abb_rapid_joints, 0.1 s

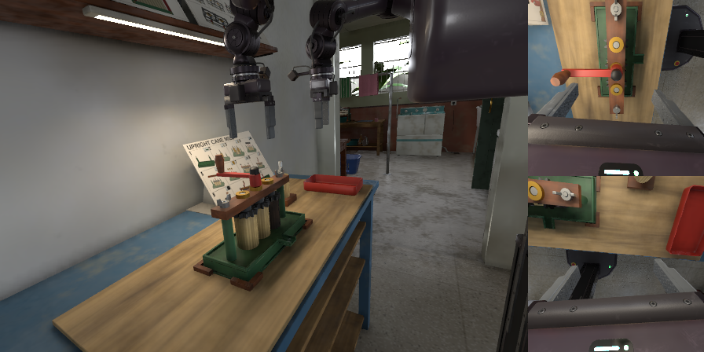R joints 135 55 -129 131 -74 18 152, 370 -226 314, 0 1 -100, 15 -99 0, 110. L joints 117 11 -114 94 -70 25 75, 475 9 314, 0 0 -100, -99 12 0, 110. Torso joints 862. Base. Camera 119 543 376, 51 -82 -26, -86 -50 -8
T_ROB_R: MoveAbsJ [135.0,54.9,-128.7,131.4,-73.7,18.0,151.8], vmax, fine, tool0;
T_ROB_R: g_MoveTo 110.0;
T_ROB_L: MoveAbsJ [117.0,10.9,-113.5,93.6,-70.0,24.9,74.7], vmax, fine, tool0;
T_ROB_L: g_MoveTo 110.0;
Set_torso [861.8];
Set_base [0.0,0.0,0.0];

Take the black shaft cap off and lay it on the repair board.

T_ROB_L: MoveAbsJ [116.5,11.1,-113.0,93.4,-70.7,24.5,78.2], vmax, fine, tool0;
Set_base [0.0,0.1,0.0];
